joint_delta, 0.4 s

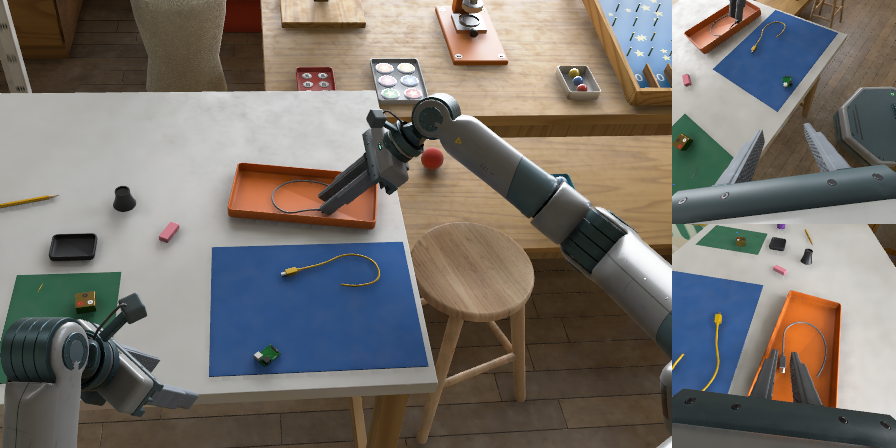R joints 60 32 -38 65 -102 75 -40, 830 -237 27, 37 56 -74, 83 -55 -1, 22. L joints 55 39 -31 99 86 -100 145, 637 208 94, 8 -53 -84, -99 -15 0, 70. Torso joints 571. Camera 79 441 1015, 51 -47 -72, -64 -77 6

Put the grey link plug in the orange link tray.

R547532507540524558543539
